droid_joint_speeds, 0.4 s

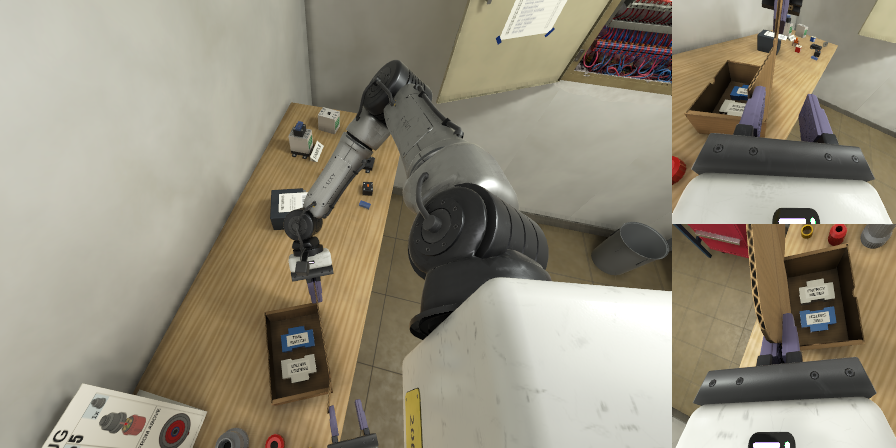R joints 34 79 -86 112 -54 45 -113, 236 -314 196, -23 74 -63, 96 29 0, 3. L joints 8 28 -91 104 -120 -20 -50, 149 -91 162, 29 -96 -3, -96 -29 0, 44. Torso joints 620. Base. Head -85 57. Camera 166 -69 896, 5 -54 -84, -100 -9 0

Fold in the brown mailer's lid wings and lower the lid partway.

[0.00, 0.00, 0.00, 0.00, 0.00, 0.00, 0.00, 1.00, 0.14, -0.15, 0.05, -0.13, 0.07, 0.08, 0.08, 0.53, 0.000, 0.000, 0.000, 0.000, 0.00, 0.00]
